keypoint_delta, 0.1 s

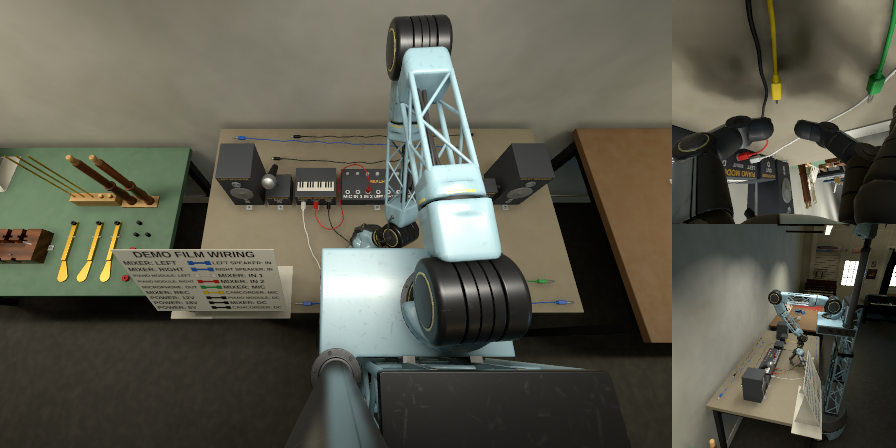R 49 1065 329, -49 86 13, -46 -13 -88, 23, tips 0 -24 158, 30 124 157, 0 22 160, -30 124 157. Base. Head 0 69. Camera 1113, 0 93 36, 100 0 0

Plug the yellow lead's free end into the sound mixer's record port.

R482518517492501485494495485t500500500i500500501m500500500r500500500 B500500500 E500499
